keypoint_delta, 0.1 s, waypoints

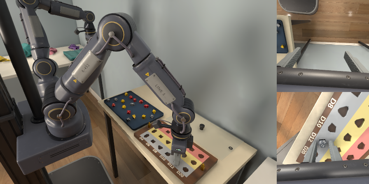R 137 545 438, 0 100 0, 28 0 96, 30. L -313 324 1129, 0 100 0, -53 0 85, 110. Base. Camera 1363, -1 49 87, 100 2 0

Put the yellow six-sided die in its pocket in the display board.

R497470506502501507498501494 L499500500501500501501500501 B500500500
